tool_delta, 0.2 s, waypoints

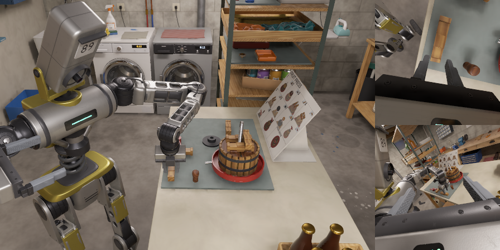R -321 423 546, 69 7 72, 68 25 -69, 110. L -66 769 910, -1 97 24, 100 0 2, 37. Base. Camera 836, 0 53 85, 100 0 0

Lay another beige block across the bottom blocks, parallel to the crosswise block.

R500500500 L500500500500500499500 B500500500
